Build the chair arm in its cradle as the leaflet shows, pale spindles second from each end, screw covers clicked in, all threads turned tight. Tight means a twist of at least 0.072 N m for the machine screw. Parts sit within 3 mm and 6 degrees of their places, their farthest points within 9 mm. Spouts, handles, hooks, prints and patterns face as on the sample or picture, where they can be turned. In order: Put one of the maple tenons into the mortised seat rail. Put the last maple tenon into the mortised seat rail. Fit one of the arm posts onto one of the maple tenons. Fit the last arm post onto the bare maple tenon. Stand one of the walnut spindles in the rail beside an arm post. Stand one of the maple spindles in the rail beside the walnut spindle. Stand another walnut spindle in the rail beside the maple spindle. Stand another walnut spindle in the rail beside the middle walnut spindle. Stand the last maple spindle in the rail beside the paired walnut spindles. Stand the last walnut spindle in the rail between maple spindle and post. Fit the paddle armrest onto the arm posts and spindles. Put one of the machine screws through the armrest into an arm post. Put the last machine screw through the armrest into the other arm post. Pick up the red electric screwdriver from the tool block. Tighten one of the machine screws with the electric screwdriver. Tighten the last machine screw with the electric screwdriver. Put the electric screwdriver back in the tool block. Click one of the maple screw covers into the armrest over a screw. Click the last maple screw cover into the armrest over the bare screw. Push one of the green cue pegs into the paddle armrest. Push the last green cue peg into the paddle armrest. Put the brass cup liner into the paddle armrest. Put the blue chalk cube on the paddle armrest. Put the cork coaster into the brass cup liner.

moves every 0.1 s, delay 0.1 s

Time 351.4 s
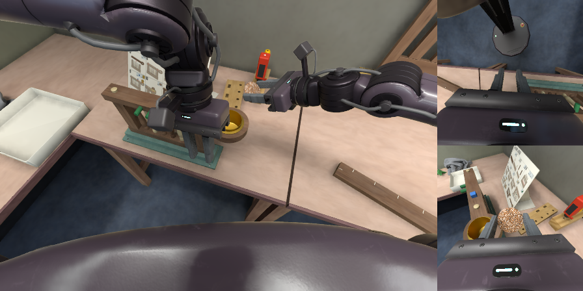C559 R521589350431548554562500579056e628543265 L492584298508596473408518534026e416503288

R464487477506485510500 L497484551505498485500e487506497
R466494483505485510500 L495485551504497485500e488509500
R468499490505486510500 L493486551503496486500e491510502
R471505496504490507500 L494489551502495486500e495512506
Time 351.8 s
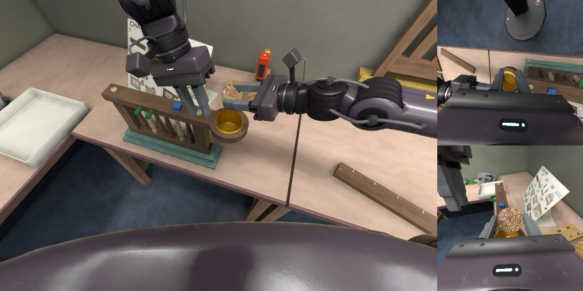C559 R506584340414532540542500591056e626542270 L490577321530593479413536534026e409505286

R477508500502494504500 L496493547500494486500
R487505500 L503504529500496490500
R496501498500499501500 L509514509500498495500
L509511498
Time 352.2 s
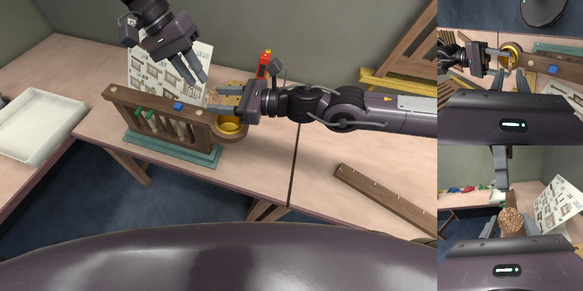C559 R496586339408524531532500595056e622543278 L490575340549586483419552528026e408511288

hold
hold
L499500499
hold
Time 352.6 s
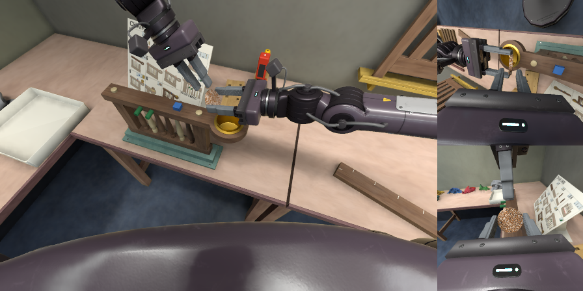C559 R496586339408524531532500595056e621544279 L492578341550585483420553527026e407513290

hold
hold
hold
hold
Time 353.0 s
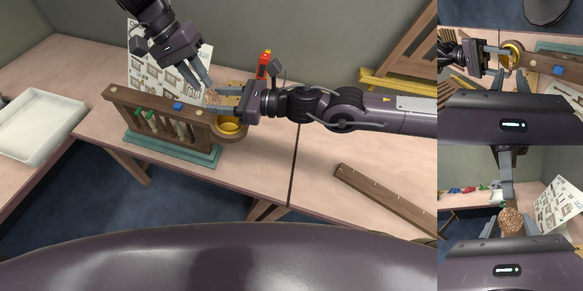C559 R496586339408524531532500595056e621543279 L492578341550585483420553527026e408513290

hold
L502506498
L505512496
L506514495
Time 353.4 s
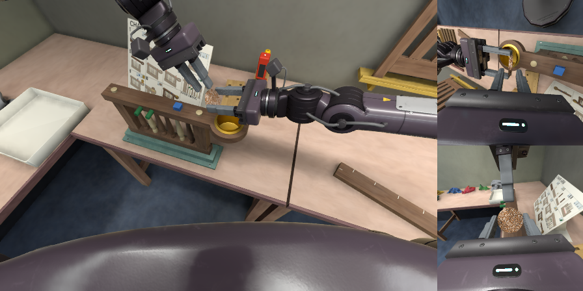C559 R496586339408524531532500595056e621543279 L493580340550585483420553527026e408513290

L505511496500499499500
L503507496
hold
hold
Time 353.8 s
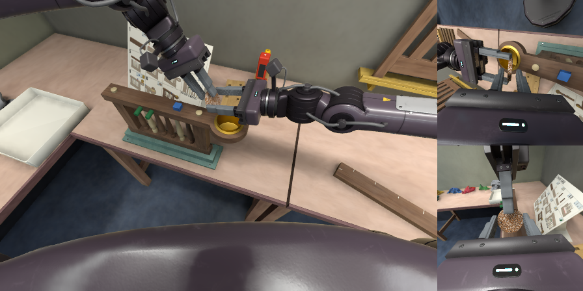C559 R496586339408524531532500595056e621543279 L495584339551585483420553527026e407516291

hold
hold
hold
L500499499
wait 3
L500499499500500500495
hold
